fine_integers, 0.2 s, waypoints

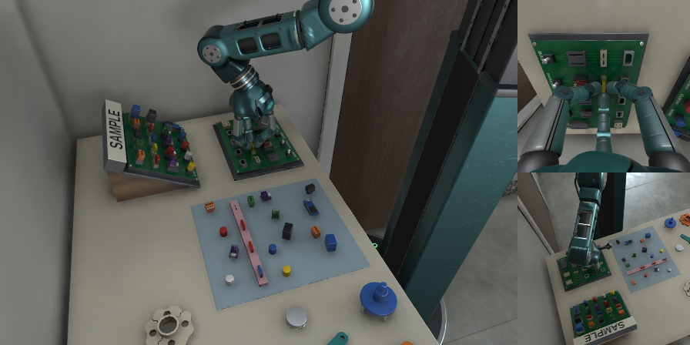R 339 -51 803, 2 -2 -100, 99 -16 2, 7, tips 0 -12 151, 11 6 152, -9 5 151. Base. Camera 274 686 1370, 5 -74 -67, -100 -6 0
33908,-5149,80260,23700,20189,-59,743,0,-1236,15125,1110,641,15180,-941,544,15086,0,0,0

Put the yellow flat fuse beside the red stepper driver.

33819,-5106,80354,23705,20192,-62,953,0,-1277,15113,1210,741,15180,-1141,643,15086,10,0,-3
